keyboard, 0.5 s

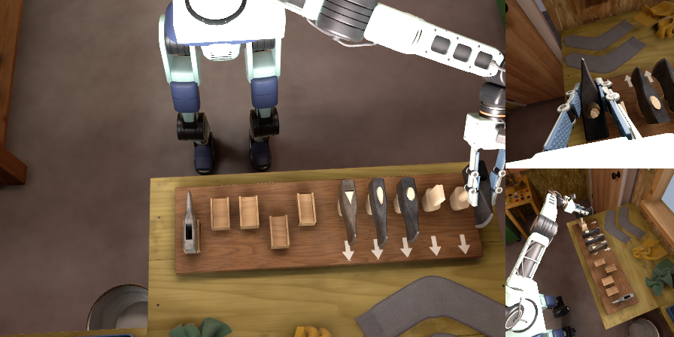R 503 1058 329, 2 68 -73, -100 -3 -6, 30. Base. Camera 1262, 0 94 35, 100 0 0

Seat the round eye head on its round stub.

> d14 f14 w1 x30
